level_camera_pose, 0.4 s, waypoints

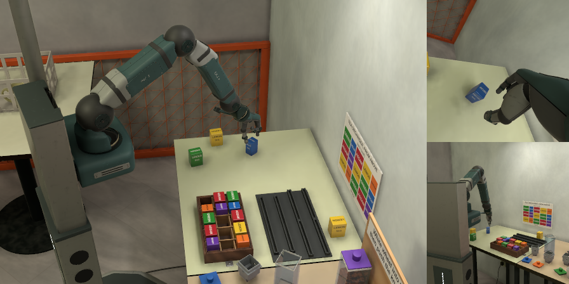R 132 1246 1679, 8 99 -9, 73 0 69, 31, tips 15 15 124, 15 79 125, 6 43 74. Base. Camera 1356, -1 60 80, 100 2 0
R533811670508599491573500569031t500500500i500500500m500500500 B500500500

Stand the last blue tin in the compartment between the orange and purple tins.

R534816679507600493571500570031
